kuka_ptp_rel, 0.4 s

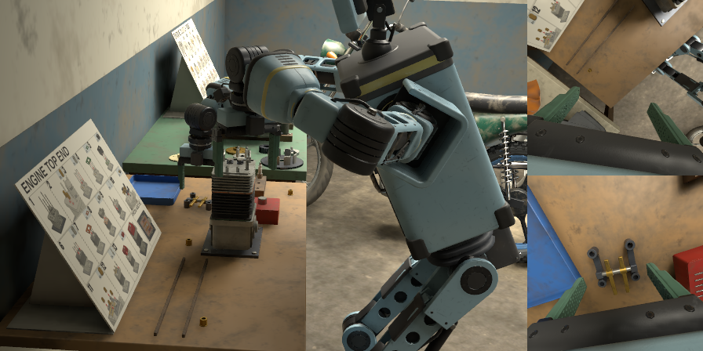R joints 117 38 -113 85 93 -68 -36, 563 -247 60, 0 0 -100, -99 14 0, 98. L joints 142 70 -93 122 -71 103 -5, 389 332 316, 0 0 -100, -86 -51 0, 110. Torso joints 412. Base. Camera 292 1693 760, 4 -95 -32, -100 -6 3

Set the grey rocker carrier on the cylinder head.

R: PTP_REL {A1 -2.66, A2 -1.64, A3 -2.00, A4 -2.40, A5 -0.87, A6 3.79, A7 -0.21}
L: PTP_REL {A1 0.21, A2 0.00, A3 0.14, A4 0.00, A5 0.16, A6 0.17, A7 0.05}
SET_torso({t1 -1.1})
